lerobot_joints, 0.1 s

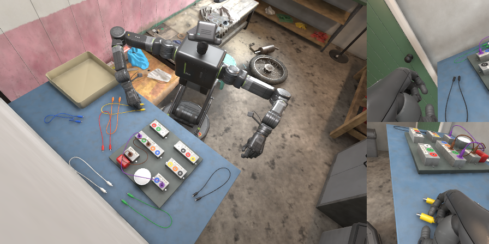R joints 110 81 -111 120 111 -44 -2, 397 -236 -4, -24 31 -92, 80 61 0, 11, tips 18 29 106, 18 65 107, 6 44 74, -10 41 66, -21 39 60. L joints 106 87 -77 102 89 -50 19, 537 434 191, 36 -21 -91, -93 0 -37, 11, tips 17 -29 106, 18 -65 108, 6 -43 74, -10 -40 66, -22 -39 60. Torso joints 185. Base. Camera 1066 203 1103, -52 -10 -85, -40 91 13
{"right_j1.pos": 109.9, "right_j2.pos": 81.1, "right_j3.pos": -110.6, "right_j4.pos": 120.5, "right_j5.pos": 110.9, "right_j6.pos": -43.6, "right_j7.pos": -2.4, "right_grip.pos": 11, "right_thumb_x.pos": 17.7, "right_thumb_y.pos": 28.7, "right_thumb_z.pos": 106.2, "right_index_x.pos": 17.6, "right_index_y.pos": 65.0, "right_index_z.pos": 107.5, "right_middle_x.pos": 6.3, "right_middle_y.pos": 43.5, "right_middle_z.pos": 74.0, "right_ring_x.pos": -9.6, "right_ring_y.pos": 40.6, "right_ring_z.pos": 66.3, "right_little_x.pos": -21.3, "right_little_y.pos": 38.8, "right_little_z.pos": 59.7, "left_j1.pos": 106.0, "left_j2.pos": 87.1, "left_j3.pos": -76.8, "left_j4.pos": 102.5, "left_j5.pos": 89.0, "left_j6.pos": -49.7, "left_j7.pos": 19.3, "left_grip.pos": 11, "left_thumb_x.pos": 17.2, "left_thumb_y.pos": -28.8, "left_thumb_z.pos": 106.4, "left_index_x.pos": 17.6, "left_index_y.pos": -65.4, "left_index_z.pos": 107.5, "left_middle_x.pos": 6.2, "left_middle_y.pos": -43.2, "left_middle_z.pos": 74.4, "left_ring_x.pos": -10.1, "left_ring_y.pos": -40.4, "left_ring_z.pos": 66.2, "left_little_x.pos": -21.6, "left_little_y.pos": -39.1, "left_little_z.pos": 59.6, "t1.pos": 184.7, "forward.pos": 0.0, "left.pos": 0.0, "turn_left.pos": 0.0}

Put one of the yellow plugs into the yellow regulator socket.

{"right_j1.pos": 109.9, "right_j2.pos": 81.1, "right_j3.pos": -110.6, "right_j4.pos": 120.5, "right_j5.pos": 110.9, "right_j6.pos": -43.6, "right_j7.pos": -2.4, "right_grip.pos": 3, "right_thumb_x.pos": 17.5, "right_thumb_y.pos": 33.6, "right_thumb_z.pos": 106.2, "right_index_x.pos": 17.6, "right_index_y.pos": 60.1, "right_index_z.pos": 107.5, "right_middle_x.pos": 6.3, "right_middle_y.pos": 43.6, "right_middle_z.pos": 74.6, "right_ring_x.pos": -9.7, "right_ring_y.pos": 40.6, "right_ring_z.pos": 66.4, "right_little_x.pos": -21.1, "right_little_y.pos": 38.8, "right_little_z.pos": 59.8, "left_j1.pos": 106.0, "left_j2.pos": 87.1, "left_j3.pos": -76.8, "left_j4.pos": 102.5, "left_j5.pos": 89.0, "left_j6.pos": -49.7, "left_j7.pos": 19.3, "left_grip.pos": 11, "left_thumb_x.pos": 17.1, "left_thumb_y.pos": -28.4, "left_thumb_z.pos": 106.2, "left_index_x.pos": 17.6, "left_index_y.pos": -65.5, "left_index_z.pos": 107.6, "left_middle_x.pos": 6.2, "left_middle_y.pos": -43.3, "left_middle_z.pos": 74.5, "left_ring_x.pos": -10.2, "left_ring_y.pos": -40.5, "left_ring_z.pos": 66.5, "left_little_x.pos": -21.3, "left_little_y.pos": -39.2, "left_little_z.pos": 60.4, "t1.pos": 184.7, "forward.pos": 0.0, "left.pos": 0.0, "turn_left.pos": 0.0}
